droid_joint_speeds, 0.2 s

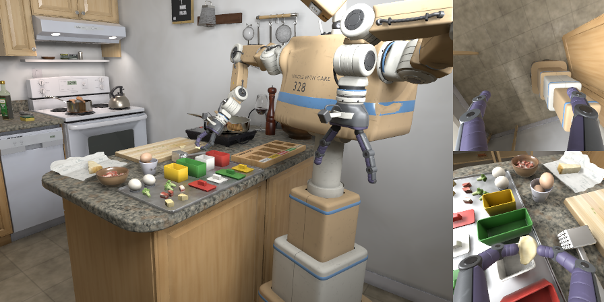R joints 52 104 -125 129 27 -24 163, 252 -488 999, 67 -4 -74, -6 -100 1, 26, tips 0 -23 130, 0 20 130. L joints 114 48 -102 133 -84 16 -95, 294 285 1140, 0 0 -100, 0 -100 0, 126, tips 0 75 146, 0 -74 147. Torso joints 660. Base. Camera 912 747 1376, -53 -81 -27, -84 54 1

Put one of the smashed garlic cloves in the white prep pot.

[-0.42, -0.81, -0.66, 0.03, 1.72, -0.32, -0.64, 0.92, 0.000, 0.006, -0.004, 0.000, -0.007, -0.005, 0.01, 0.00, 0.01, 0.00, 0.00, 0.01, 0.00, 0.00, 0.000, 0.000, 0.000, 0.000, 0.000, 0.000, -0.003, 0.000, 0.000, 0.00]
